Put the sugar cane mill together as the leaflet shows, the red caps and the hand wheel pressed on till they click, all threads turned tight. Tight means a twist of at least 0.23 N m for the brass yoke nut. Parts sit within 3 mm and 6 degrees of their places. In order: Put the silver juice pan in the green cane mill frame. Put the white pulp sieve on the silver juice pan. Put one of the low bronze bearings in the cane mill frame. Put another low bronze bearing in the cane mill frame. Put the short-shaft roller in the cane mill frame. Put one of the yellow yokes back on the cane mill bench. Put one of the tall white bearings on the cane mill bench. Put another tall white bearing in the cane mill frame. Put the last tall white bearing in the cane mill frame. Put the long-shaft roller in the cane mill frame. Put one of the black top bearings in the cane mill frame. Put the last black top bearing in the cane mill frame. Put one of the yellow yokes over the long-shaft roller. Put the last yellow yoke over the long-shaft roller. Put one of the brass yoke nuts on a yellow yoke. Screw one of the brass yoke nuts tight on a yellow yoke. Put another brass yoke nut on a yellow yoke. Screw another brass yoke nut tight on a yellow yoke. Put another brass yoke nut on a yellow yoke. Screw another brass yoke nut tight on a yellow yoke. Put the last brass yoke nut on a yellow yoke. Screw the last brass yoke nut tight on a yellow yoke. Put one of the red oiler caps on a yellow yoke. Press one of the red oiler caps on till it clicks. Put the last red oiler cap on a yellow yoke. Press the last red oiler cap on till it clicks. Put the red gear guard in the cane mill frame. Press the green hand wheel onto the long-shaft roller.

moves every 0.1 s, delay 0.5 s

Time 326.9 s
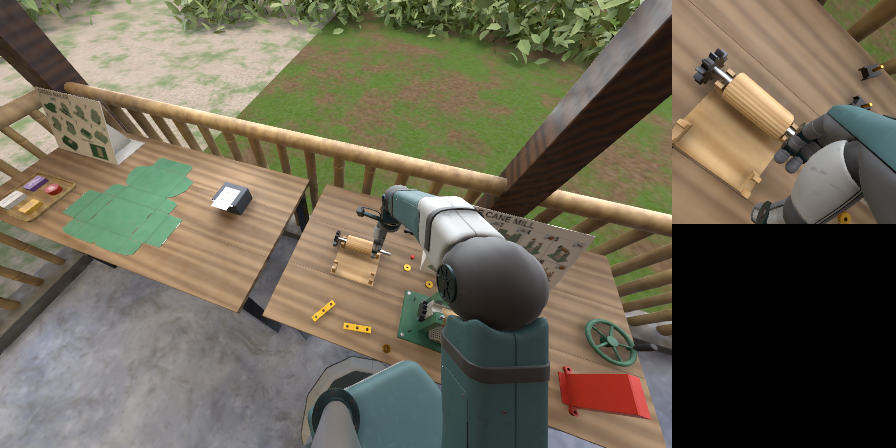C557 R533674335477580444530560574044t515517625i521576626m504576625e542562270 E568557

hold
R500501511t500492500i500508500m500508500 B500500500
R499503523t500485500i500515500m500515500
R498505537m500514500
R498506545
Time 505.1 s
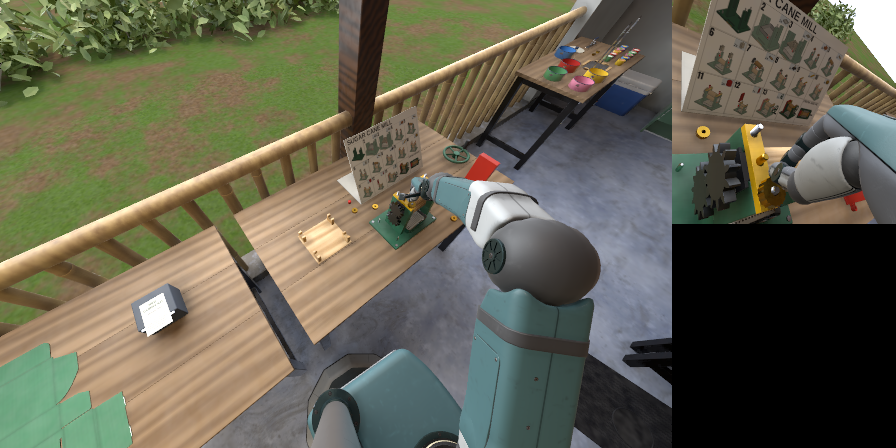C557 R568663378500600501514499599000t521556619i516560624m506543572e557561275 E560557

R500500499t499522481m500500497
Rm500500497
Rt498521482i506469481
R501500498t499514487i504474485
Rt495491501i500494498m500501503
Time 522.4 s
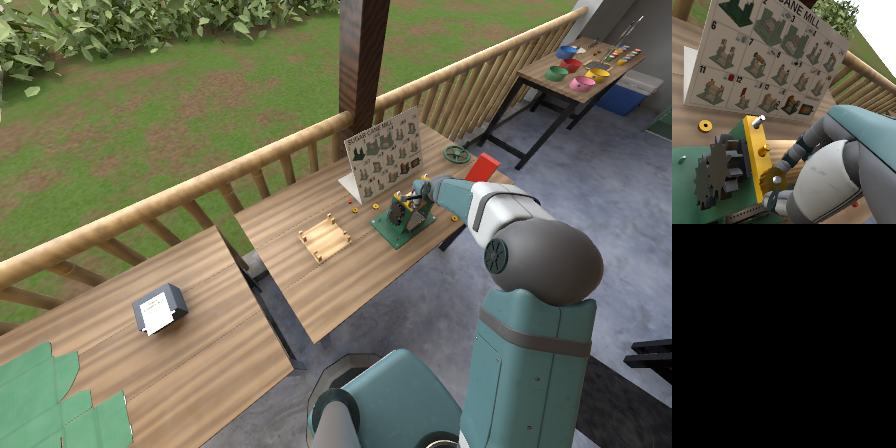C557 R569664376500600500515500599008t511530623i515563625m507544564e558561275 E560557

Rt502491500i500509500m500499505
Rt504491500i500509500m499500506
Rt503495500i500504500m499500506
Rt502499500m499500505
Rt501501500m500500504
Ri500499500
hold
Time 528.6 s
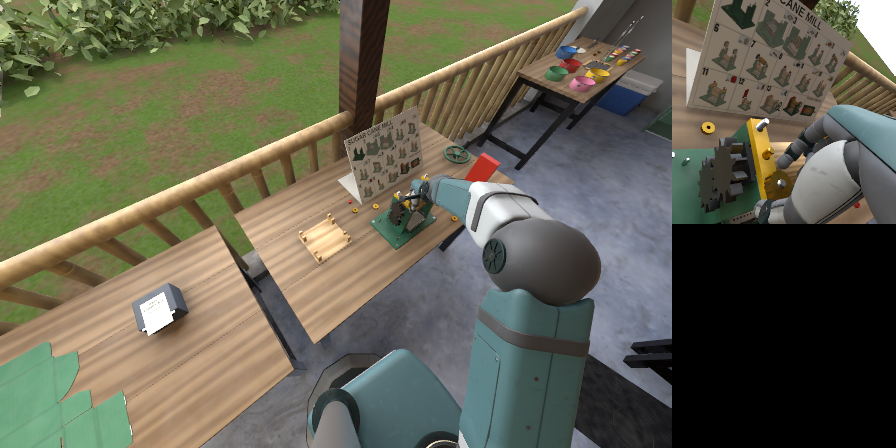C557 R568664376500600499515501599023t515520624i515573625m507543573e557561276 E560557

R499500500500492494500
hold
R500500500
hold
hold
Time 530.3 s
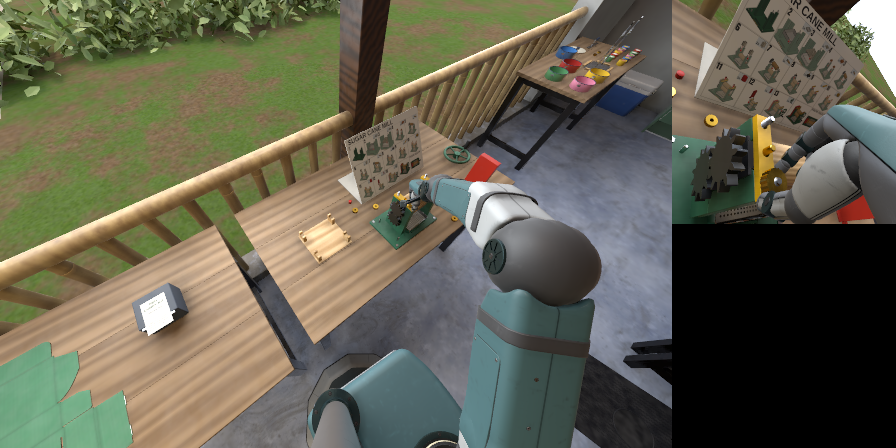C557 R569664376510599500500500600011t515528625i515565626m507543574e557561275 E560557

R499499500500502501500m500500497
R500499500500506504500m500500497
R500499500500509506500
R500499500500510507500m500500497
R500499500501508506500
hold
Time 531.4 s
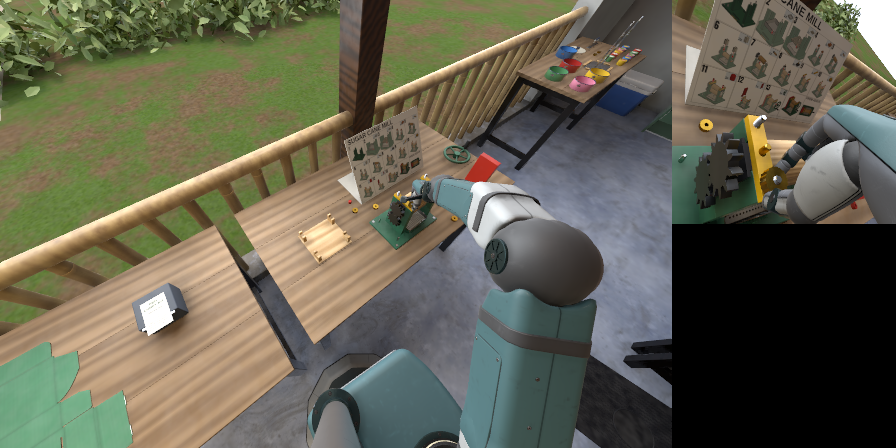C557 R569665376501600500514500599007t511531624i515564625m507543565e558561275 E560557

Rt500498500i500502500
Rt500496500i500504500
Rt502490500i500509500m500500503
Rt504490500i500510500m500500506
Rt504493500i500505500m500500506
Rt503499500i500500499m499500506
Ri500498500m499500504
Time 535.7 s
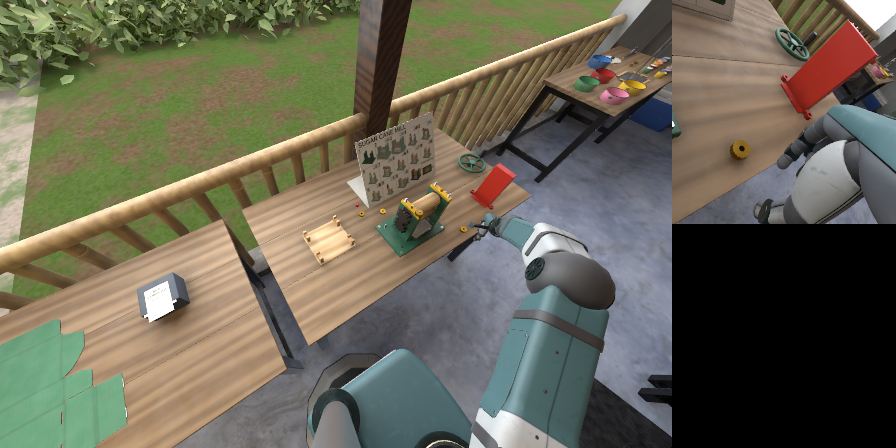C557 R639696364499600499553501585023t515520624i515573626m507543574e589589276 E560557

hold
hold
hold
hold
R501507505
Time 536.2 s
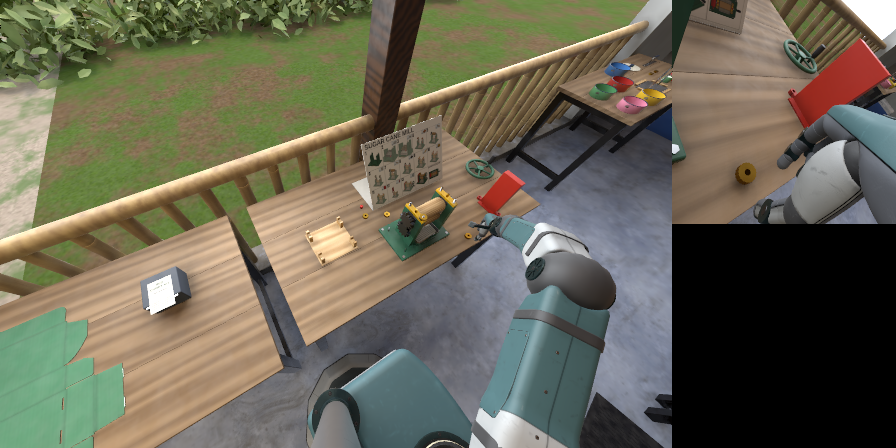C557 R640696364500600499553501585023t515520624i515573626m507543574e591589278 E560557

R502515510500499500500
R502522514
R502524516501499500500
R502523513
R501520508
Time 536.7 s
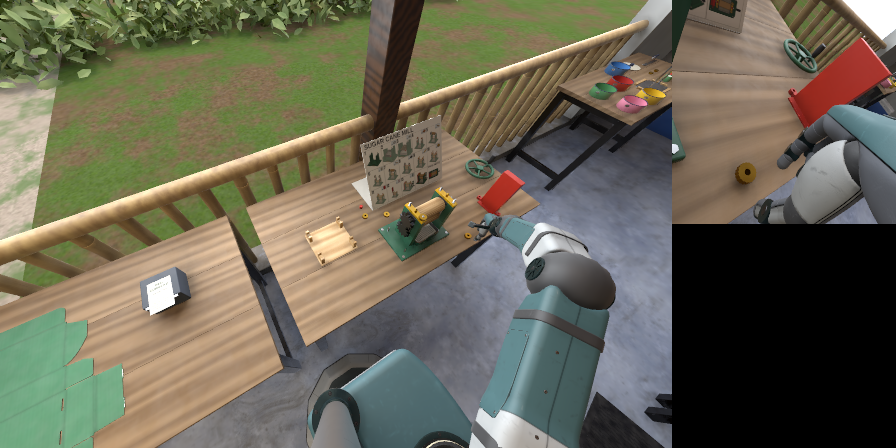C557 R640696364500600500553501585023t515520624i515573626m507543574e591589278 E560557

R500517504
R500514502
R500509500
hold
hold
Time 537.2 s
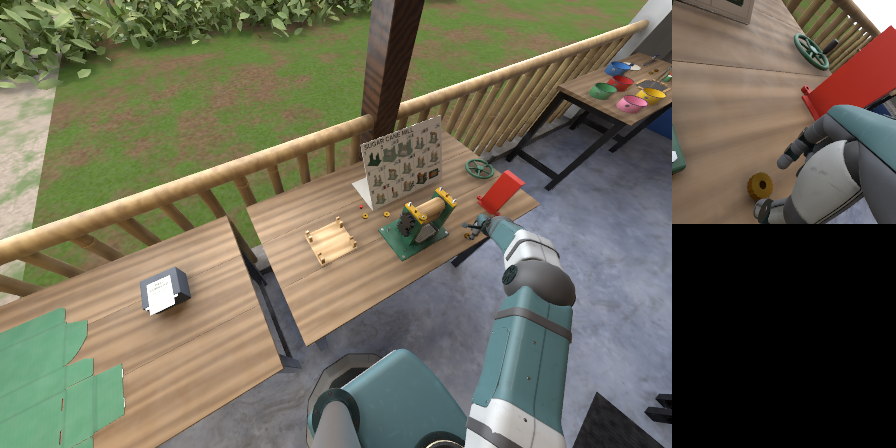C557 R641708371500600500552501585023t515520624i515573626m507543574e592604281 E560557

hold
Rt500504500i500495500
hold
Rt500504500i500494500
Rt500504500i500494500
Ri500494500
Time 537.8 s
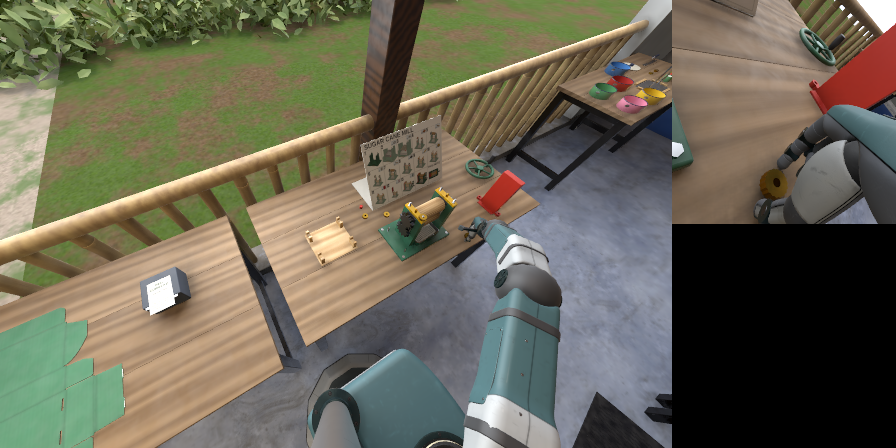C557 R641713372500600500552500585023t515520624i515573626m507543574e592611282 E560557

Rt500503500i500494500
Rt500501500i500499499
Rt500506499i501492498
Rt501514496i502486495m500500497
Rt502520494i503481493
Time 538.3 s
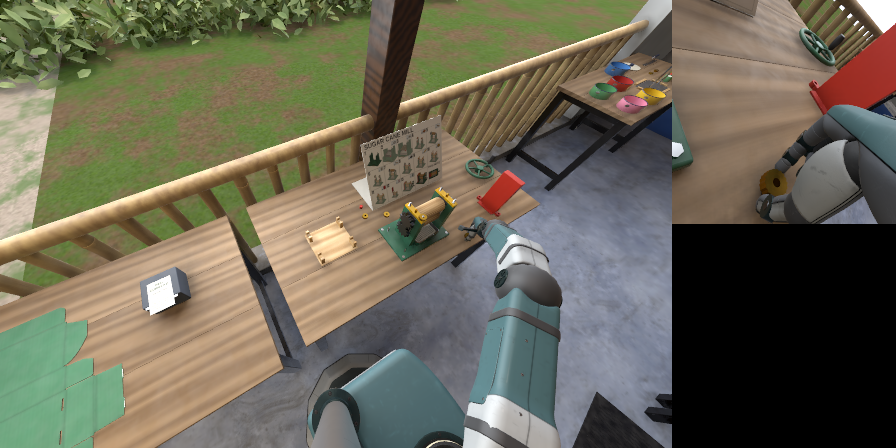C557 R641713372500600500552500585014t515525624i515566626m507543574e592611282 E560557

R500494500m500500497
R500484500i503481494m500500497
R498473501500499500500m500500497
R494466501m500500497
R489461502500498500500
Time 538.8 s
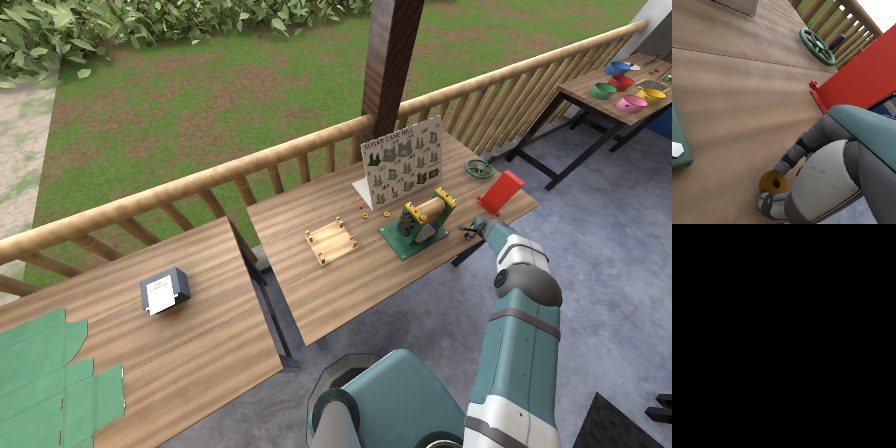C557 R641713372500600500552500585011t515526624i515562625m507543573e592611282 E560557

R484457503500497500500t501519495m500500497
R481454503500497500500
R480453503499497500500
R479454503499497501500t501519494m500501497
R477455504500497501500
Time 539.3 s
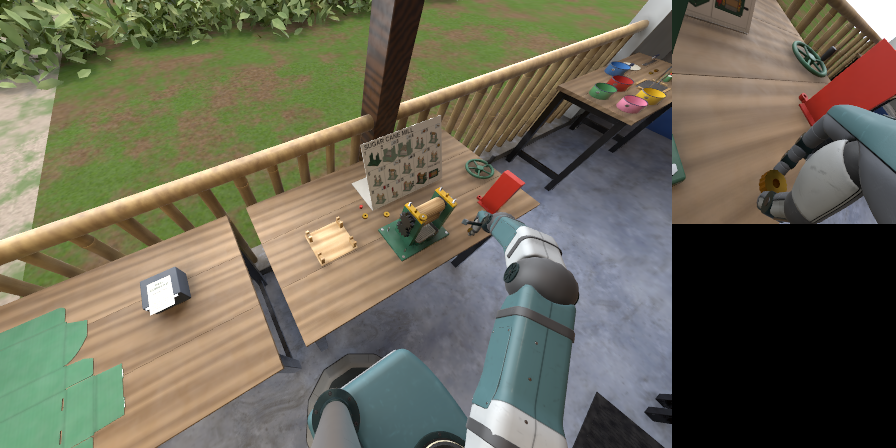C557 R639701372500600500551500586010t516527624i515562626m507544568e591602281 E560557

R474457504500496500500
R472458503500496500500
R470462503499496501500
R468466503499496501500
R471472502500496500500
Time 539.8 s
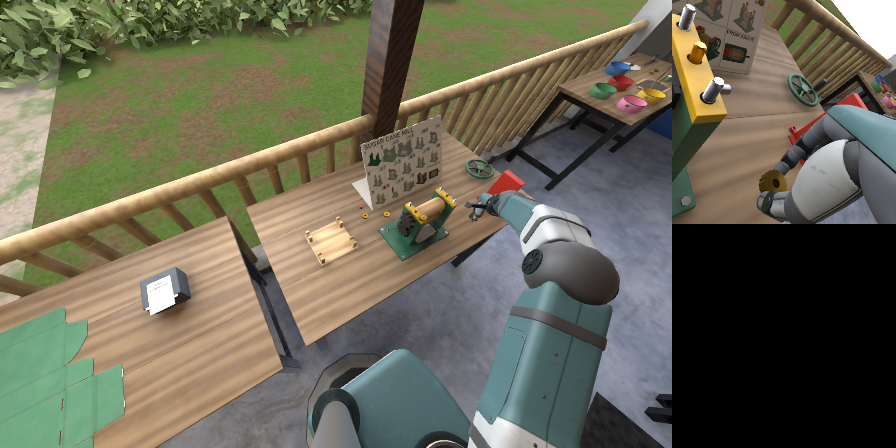C557 R629676374500600500546500589010t516528624i515562626m507544564e584581279 E560557

R479480501500497500500
R487488501500498500500
R494496500
R498499500
hold
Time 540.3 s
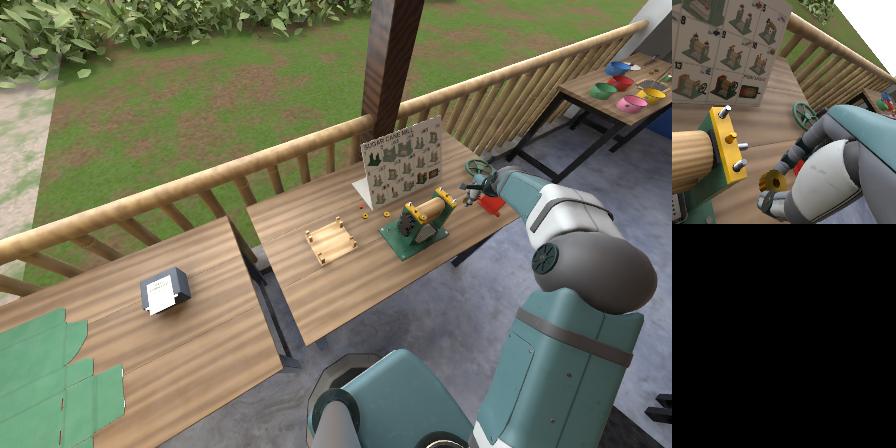C557 R613656375500600500539500592010t516528624i515562626m507545563e576566274 E560557

hold
R500508509499499500500
R500515516499497499500
R500519514
R499516508
R499509503t500518494i504481492
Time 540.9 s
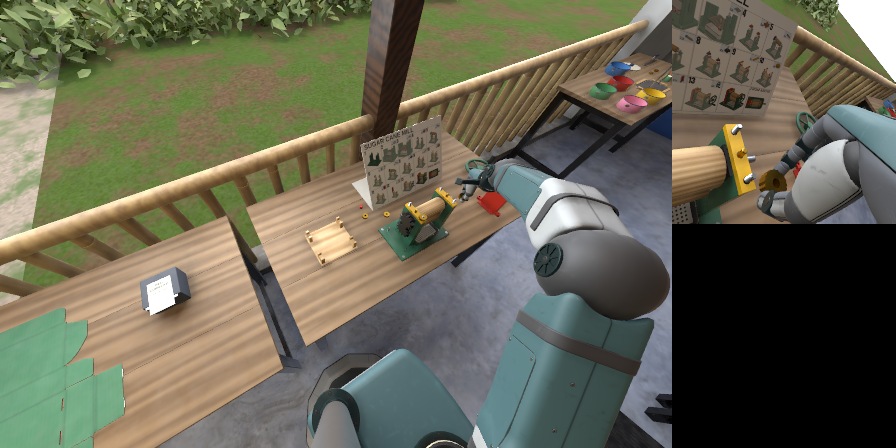C557 R608651375500600500537500593010t516528624i515562626m507545563e572562272 E560557

hold
R500500500
hold
hold
hold
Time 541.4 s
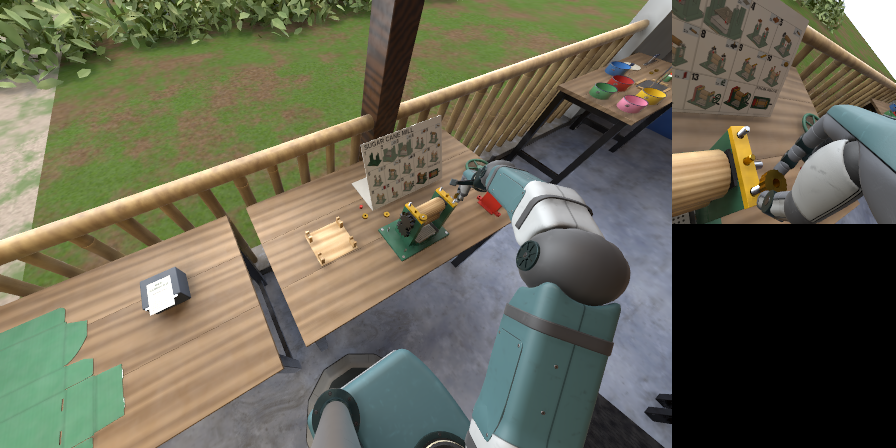C557 R608658381501600499534501594010t516528624i515562626m507545563e573569277 E560557

R500501500t503519495i501482494
R500503499
R500505499
R500506500
R500506500
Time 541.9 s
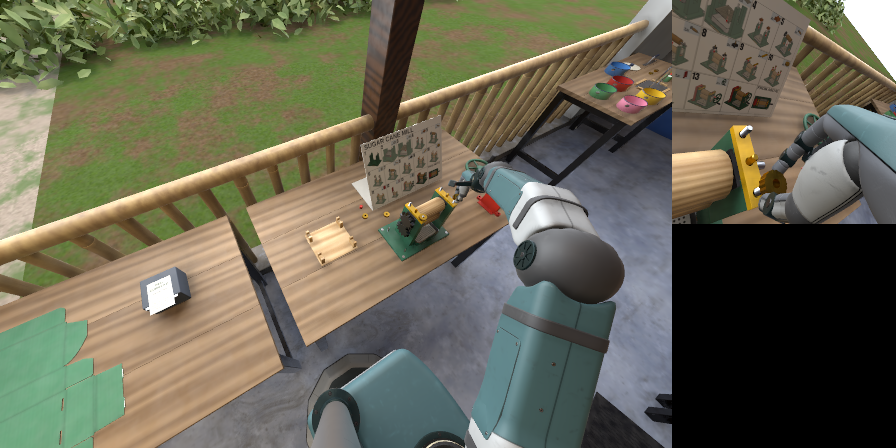C557 R608659381501600499534500594011t514527624i518561625m507545563e573570277 E560557

R500505500
R500505500
R500505500
hold
hold
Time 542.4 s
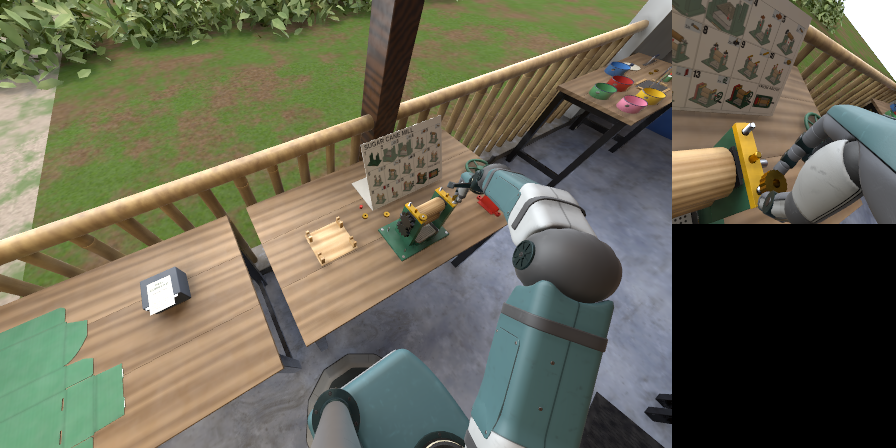C557 R608661381501600499534500594011t515528624i516562626m507545563e574571278 E560557

R500500500t503519494
hold
hold
hold
Rt502515496i502485495
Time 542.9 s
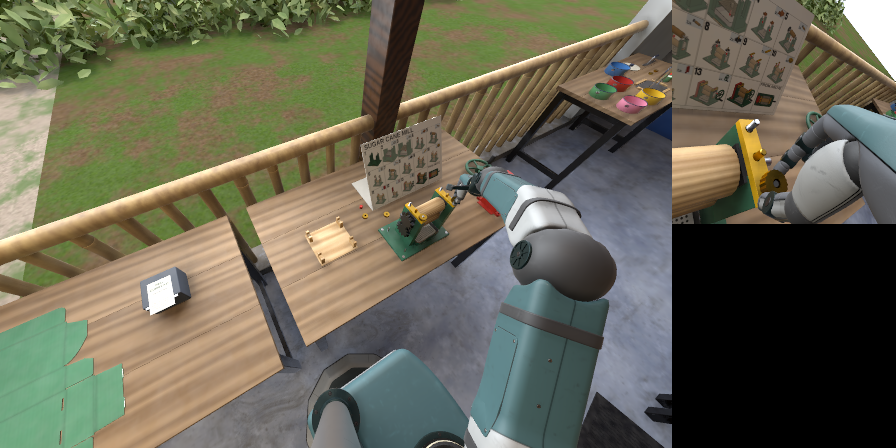C557 R608663381501600500534500594011t515527624i516562626m507545563e574572279 E560557

Rt501506499i501494499
Rt500499500i500501500
Rt500497500i500503500
Rt500495500i500505500
Rt500485499i500517499m500498503
Rt501486500i500517500m500498507
Rt500491500i499512500m499498507
Rt500498500i500504500m499500506
Rm499501505
Rt500501500
R500500498
R499500496499500500500
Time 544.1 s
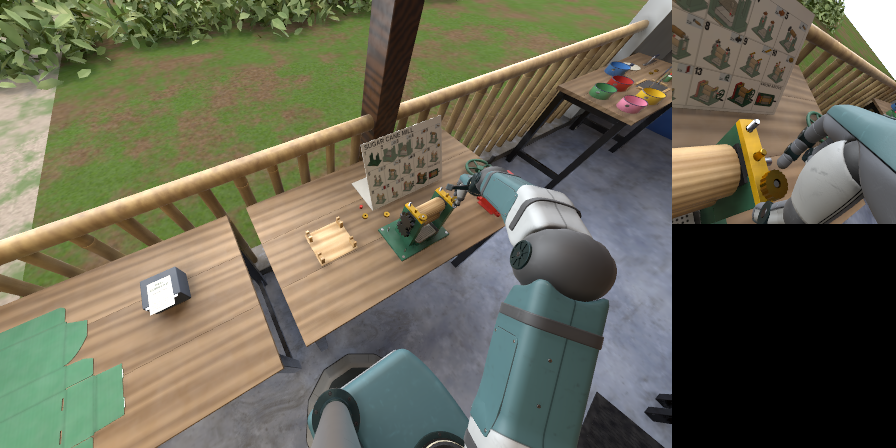C557 R608663381501600499534500594030t515515624i516577626m507543566e574572278 E560557

R498499495499500501500m500500501
R498499494499500501500
R498499494498500501500
R498499494
R498500494499500501500
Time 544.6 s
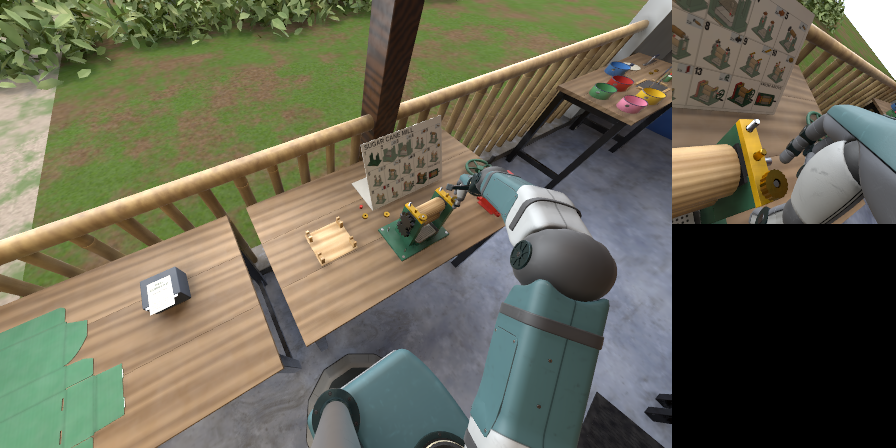C557 R608663381501600499534500594034t515513624i515581626m506543573e574572278 E560557

R498500495499501501500
R498499495
R498499494499500501500
R500499494i500497500
R503500494499501500500i500494500
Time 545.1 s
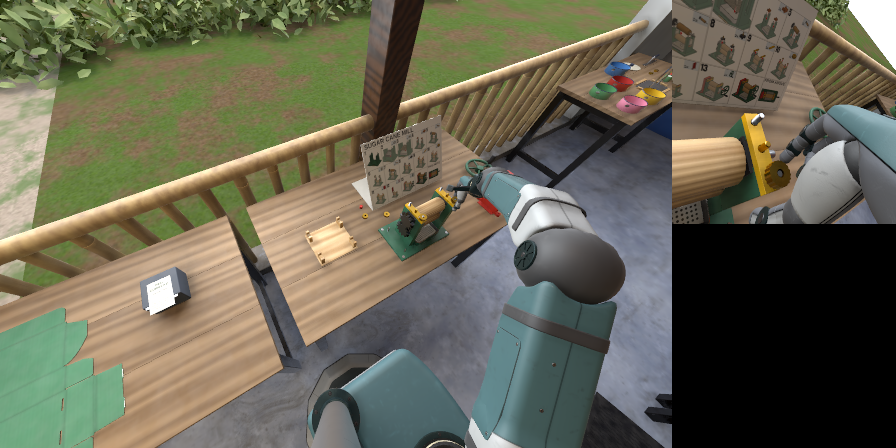C557 R607663378499600497534503594034t515513624i515581626m506543574e573570277 E560557

R505500494i500491500
R505500494i499489500
R504500493500501500500i500488499
R501500493i500487499
R499500492i501487499
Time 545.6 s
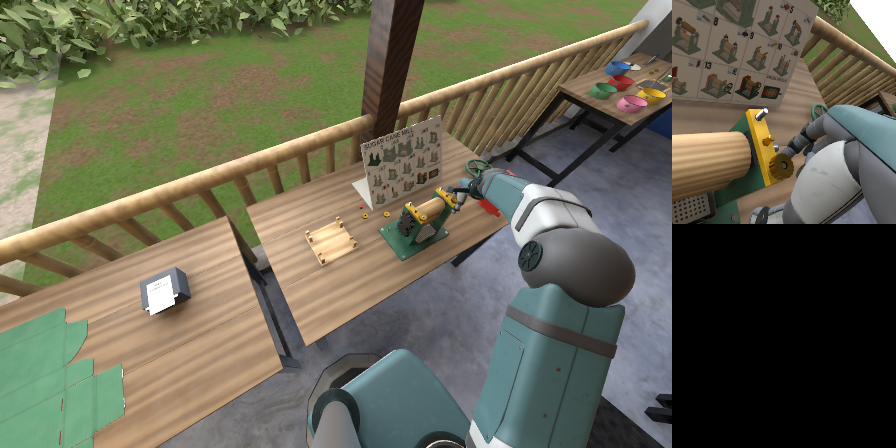C557 R606663375498600496535505593037t515513624i515587625m506543574e573568276 E560557

R498499493i502487500
R496499494i503488500
R493500496
R493500498500499500500i502495500
R492500499i502499500
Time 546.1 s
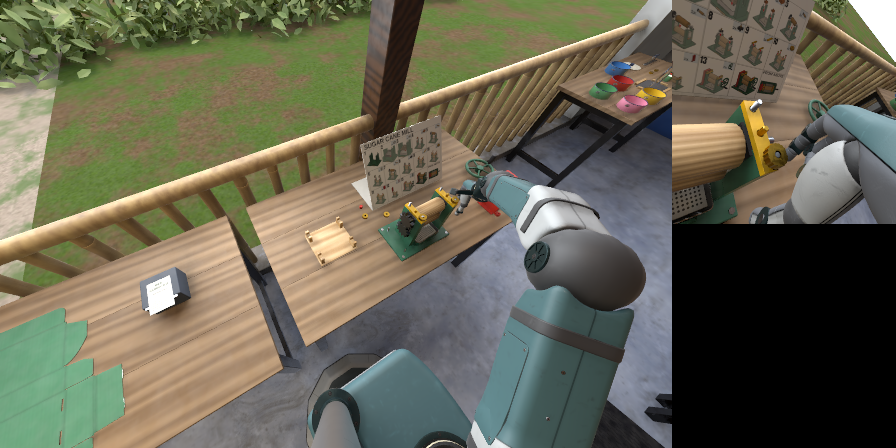C557 R608663373498600495537505593036t515513624i513585625m506543574e574566275 E560557

R492500501500498500500i502502501
R492500502i501505501
R493500503i501508501
R493501504500499500500i500510501
R494501505499498500500i500511501
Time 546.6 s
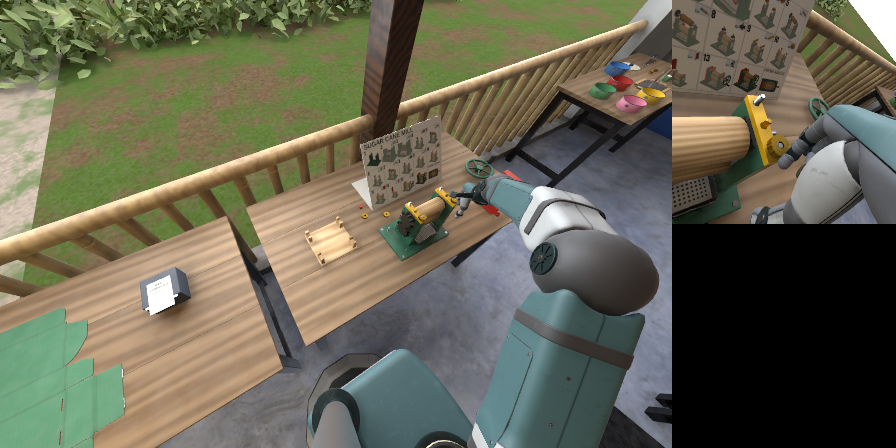C557 R607663370498600496537505593029t515513624i515572625m506543574e573564274 E560557

R496502506i499512500
R497502507500499500500i499513500
R498502507i499515500
R500501507i498516500
R503501506i498515500
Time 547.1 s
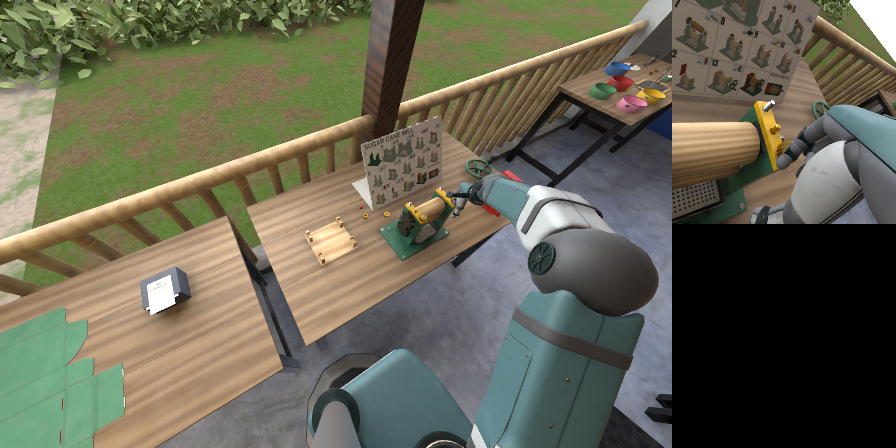C557 R604662370498600496536505593029t515513624i517572625m506543574e572563274 E560557

R506500506i497511499
R507500505
R507501503i498501500
R506500501500501500500i499497500
R506500500i500495501
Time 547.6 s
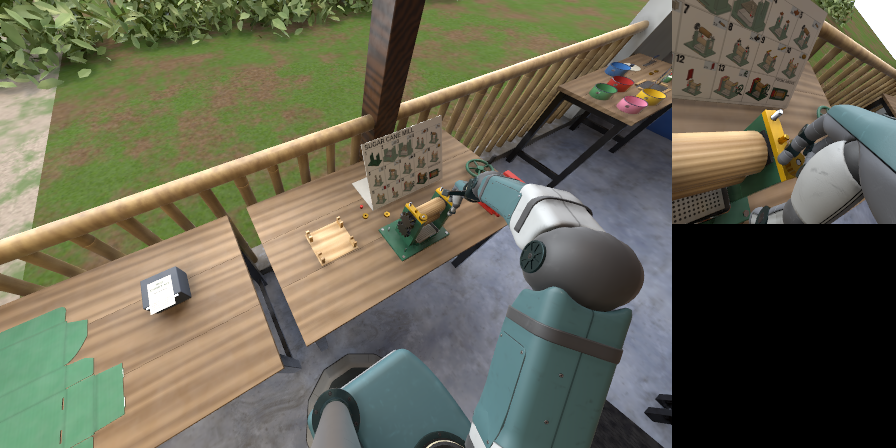C557 R602663373498600495533505594034t515513624i517580625m506543574e571565275 E560557

R506500499500501500500i500493500
R506500499i500492501
R506500497500501500500i500491500
R506500495i500491500
R505500494500501500500i501490500
